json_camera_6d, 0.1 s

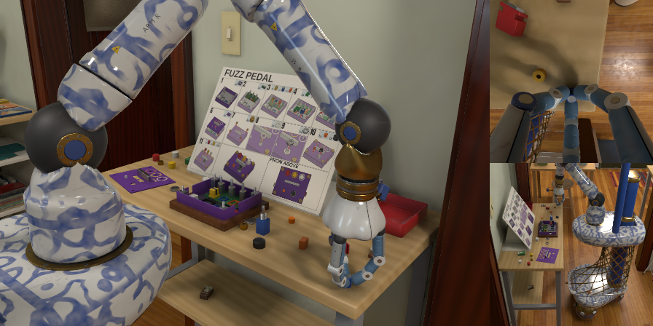R 165 180 718, 1 92 40, 33 37 -87, 8, tips 0 -11 146, 10 6 147, -11 6 146. Base. Camera 432, 0 -94 -34
{"arm": {"position": [0.165, 0.180, 0.718], "rotation": [0.945, -0.143, 0.295, 0.328, 0.375, -0.867], "gripper": 0.008, "thumb": [0.000, -0.011, 0.146], "index": [0.010, 0.006, 0.147], "middle": [-0.011, 0.006, 0.146]}, "base": [0.000, 0.000, 0.000]}

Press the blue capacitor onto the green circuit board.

{"arm": {"position": [0.165, 0.180, 0.718], "rotation": [0.945, -0.143, 0.295, 0.328, 0.375, -0.867], "gripper": 0.000, "thumb": [0.000, -0.002, 0.142], "index": [-0.002, -0.001, 0.140], "middle": [0.000, 0.000, 0.140]}, "base": [0.000, 0.000, 0.000]}
